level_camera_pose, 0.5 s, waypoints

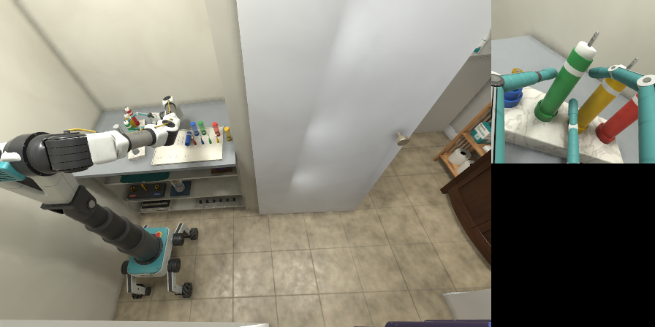R -788 890 971, -97 14 -19, -19 -1 98, 52, tips 0 -33 199, 28 16 199, -28 16 199. Base. Camera 998, -8 81 59, 100 9 0
R303723493403514481481499598052t500500500i500500500m500500500 B500500500

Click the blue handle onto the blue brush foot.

R339715492421557477490525596052
